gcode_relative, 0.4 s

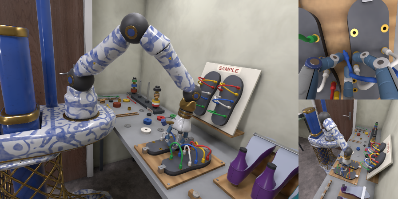R 398 -284 48, -14 8 -99, 60 80 -2, 21, tips 0 -19 147, 16 9 147, -16 9 147. Base. Camera -50 -770 451, 50 82 -29, 86 -50 9

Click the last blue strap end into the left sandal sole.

G91 G1 X0.0 Y0.0 Z0.0 A0.2 B0.1 C0.1 S14.6
M100 (thumb) 0.0 5.0 -0.1
M100 (index) -3.1 -1.9 -0.2
M100 (middle) 3.3 -1.8 -0.1
